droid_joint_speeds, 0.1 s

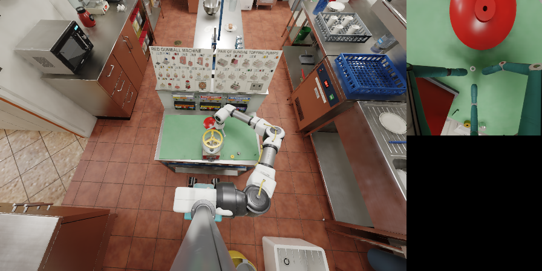R joints 76 31 -98 78 -99 73 -49, 549 -99 919, -1 0 -100, 15 -99 0, 36, tips 0 -23 168, 22 13 168, -22 13 168. Torso joints 524. Base. Camera 36 -4 2025, 40 3 -92, 6 -100 0

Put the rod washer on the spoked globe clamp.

[-0.01, 0.00, 0.00, -0.01, -0.01, -0.01, -0.01, 0.87, 0.000, 0.011, 0.002, 0.000, 0.000, 0.000, 0.000, 0.000, 0.000, 0.000, 0.000, 0.000, 0.00]
